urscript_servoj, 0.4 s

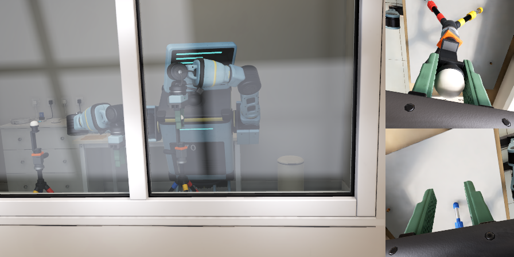R joints 131 62 -81 120 -78 103 -24, 432 -288 217, 0 -1 -100, -99 10 0, 38. L joints 163 4 -100 73 130 -96 150, 476 -21 376, 0 1 -100, 99 -12 0, 31. Torso joints 328. Base. Camera 2051 221 643, -98 -12 -17, -11 99 -4
servoj([2.2851, 1.0742, -1.4058, 2.0957, -1.3615, 1.7987, -0.4160]) # right
rq_move(167) # right
servoj([2.8398, 0.0746, -1.7521, 1.2672, 2.2706, -1.6837, 2.6121]) # left
rq_move(184) # left
set_torso([0.328])
set_base([0.000, 0.000, 0.0000])

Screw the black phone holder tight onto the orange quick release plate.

servoj([2.2861, 1.0742, -1.4053, 2.0958, -1.3612, 1.7994, -0.4157]) # right
servoj([2.7235, 0.0834, -1.5766, 1.2715, 2.1213, -1.7815, 1.8760]) # left
rq_move(192) # left
set_base([0.000, 0.000, -0.0002])
